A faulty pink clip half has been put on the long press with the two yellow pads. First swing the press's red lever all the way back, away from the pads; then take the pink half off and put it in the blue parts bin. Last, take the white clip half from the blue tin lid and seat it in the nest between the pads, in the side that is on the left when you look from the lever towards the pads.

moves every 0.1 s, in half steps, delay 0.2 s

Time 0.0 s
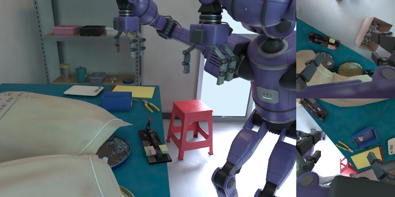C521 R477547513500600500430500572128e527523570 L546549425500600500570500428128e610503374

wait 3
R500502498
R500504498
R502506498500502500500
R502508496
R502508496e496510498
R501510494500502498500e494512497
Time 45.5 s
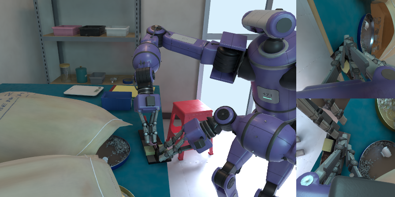C521 R503612438509582443404492474005e511531551 L517619423421561505439420502006e625584360

R513422507510482503500 L509492491e493466493
R511426525514474502500 L509480493497502494500
R501442546517470504500 L506470497
R486464572515472506500 L502470500500502496500
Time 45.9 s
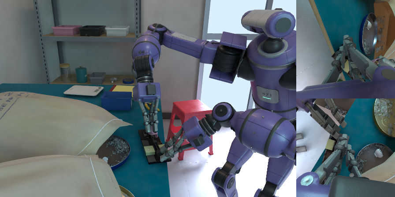C521 R504596439513585449407492464005e513528552 L518618422425566504434425504004e623578358

R474480590513474507500 L502472498500504496500
R469488598513474507500 L498472496498504496500
R467490600513474509500 L492474497497506494500
R467490600513474509500e528502535 L481480496499508490500e480462498
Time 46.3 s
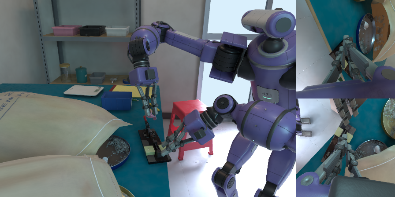C521 R502589453518590460416493447005e516527558 L519612421426567505433426506004e623574357

R465492601515474508500 L475488495499508490500e476462501
R463494599513474509500 L473492497497510490500
R463498599513476509500 L471494497497510488500
R459500597513476509500 L471496497497510488500
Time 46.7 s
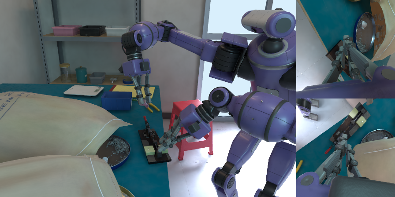C521 R494586475518594472428493431005e523527566 L515608420431572508429430510004e619566357

R455504596511476509500 L471496497497510490500
R453508596509478509500 L471496495497508490500
R451510594509478509500 L471496497497508490500
R448512593509480511500e514506515 L472496499497510490500
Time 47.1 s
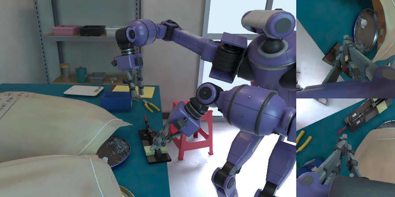C521 R486586496516597483443495418005e529526572 L509606420438578511424437518004e612561359

R446516591509480511500 L470500498497510488500
R446518589507480511500 L470502500497510488500
R446518589507480511500 L470504501497510490500
R446518589507480511500 L468506500497508490500
